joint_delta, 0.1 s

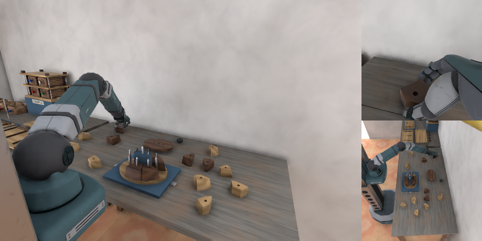R joints -25 65 64 3 48, 763 366 36, 11 55 -83, 98 -20 0, 60, tips 15 8 125, 24 85 126, 6 81 126. Torso joints 596. Base. Camera -184 -432 514, 88 34 -34, 37 -93 3

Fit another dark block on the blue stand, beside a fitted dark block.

R500500500500500493t500503500i500497500m500494500 B500500500
